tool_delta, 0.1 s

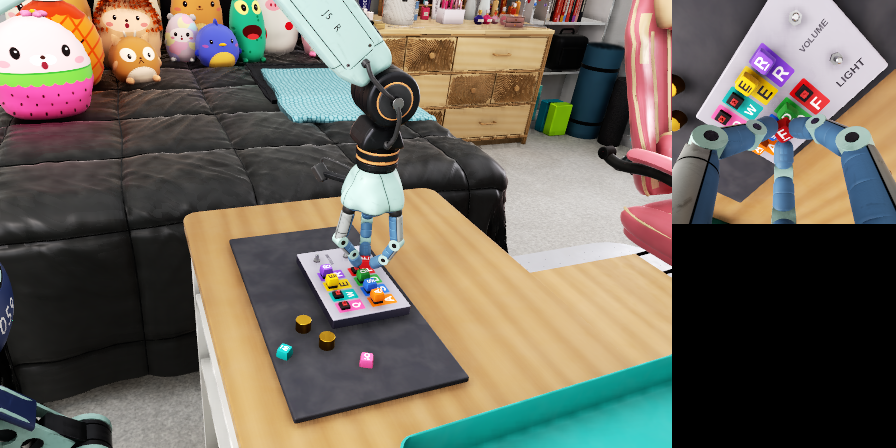R 75 440 693, -1 100 -1, 87 1 50, 13, tips 0 -15 146, 11 7 145, -14 8 146. Base. Camera 517, 3 49 87, 100 -7 0

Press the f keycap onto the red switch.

R526507508501500468487t500511494i487493492m515490491
